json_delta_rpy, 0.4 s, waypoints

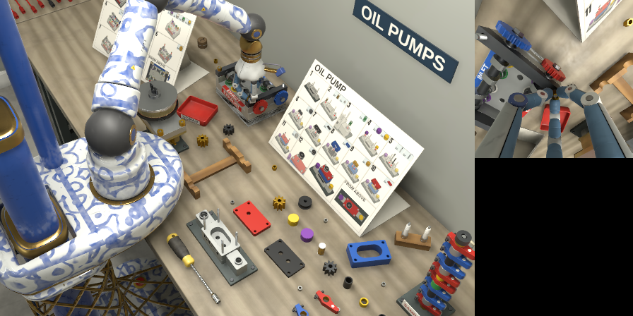R 550 151 118, 0 0 -100, -98 -19 0, 8, tips 0 -10 146, 12 6 146, -9 7 146. Base. Camera -187 -869 1236, 38 55 -74, 83 -56 1

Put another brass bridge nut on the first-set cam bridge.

{"arm": {"position": {"x": -2.0, "y": -0.7, "z": 0.6}, "rotation": {"roll": 0.0, "pitch": -0.1, "yaw": 21.9}, "grip": 0.08, "thumb": {"thumb_x": 0.0, "thumb_y": -3.0, "thumb_z": 0.3}, "index": {"index_x": 1.9, "index_y": 0.8, "index_z": 0.4}, "middle": {"middle_x": -1.2, "middle_y": 1.1, "middle_z": 0.1}}, "base": {"forward": 0.1, "left": 0.1, "turn_left": 0.0}}
